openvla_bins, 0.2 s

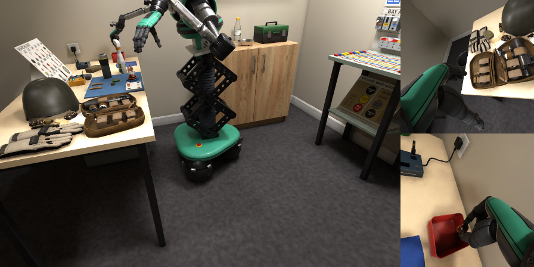R -713 -749 1975, 4 86 50, -89 -19 40, 4, tips 15 33 124, 16 60 125, 6 44 66, -10 41 59, -21 41 54. L -220 -368 989, 5 87 50, 69 -39 61, 96, tips 15 12 123, 21 -106 124, 4 -106 125, -12 -107 122, -28 -104 102. Base. Camera 1207, -5 -86 -51

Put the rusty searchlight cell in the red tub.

128 134 130 128 128 128 0 128 128 128 128 128 128 128 128 128 128 128 128 128 128 128 128 128 128 128 128 128 255 128 128 128 128 128 128 128 128 128 128 128 128 128 128 128 128 128 128
